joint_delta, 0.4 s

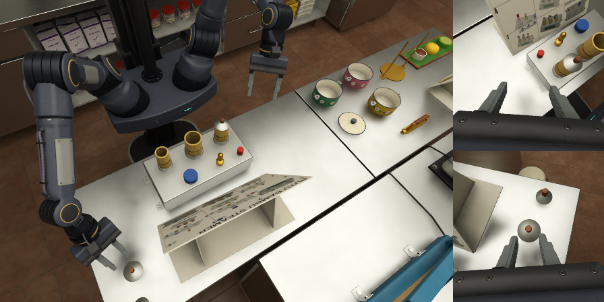R joints 2 40 -32 79 39 40 108, 619 -377 89, 49 18 -85, 34 -94 0, 34. L joints -22 -4 -20 110 -2 52 138, 424 215 254, 38 -32 -86, -65 -76 0, 70. Torso joints 507. Base. Camera 861 -230 918, -41 31 -86, 52 85 6

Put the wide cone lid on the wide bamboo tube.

R511529512484512487495500 L500501500499500501500500 B500500500
